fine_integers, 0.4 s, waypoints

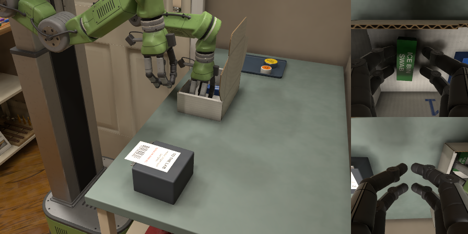R 436 -178 169, 17 1 -98, 0 100 1, 4, tips 19 -10 147, 18 10 147, -18 10 147, -18 -10 147. L 493 5 21, 0 0 -100, 4 100 0, 37, tips 19 26 147, 18 -27 146, -18 -34 146, -18 26 147. Base. Camera 775 -931 597, -31 77 -55, 93 38 0
43578,-17821,16858,17,29666,146,435,1852,-997,14684,1842,1038,14694,-1842,1021,14665,-1842,-1012,14687,49331,497,2119,-650,-31374,1,3722,1866,2598,14667,1842,-2724,14629,-1842,-3377,14623,-1842,2591,14665,0,0,0

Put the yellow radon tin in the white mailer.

43595,-17817,16829,16,29660,133,419,1852,-1072,14684,1842,1025,14697,-1842,1008,14668,-1842,-999,14690,49377,1292,7808,-524,-31373,2,3689,1865,2594,14694,1842,-2730,14627,-1842,-2915,14651,-1842,2533,14657,3,3,-1
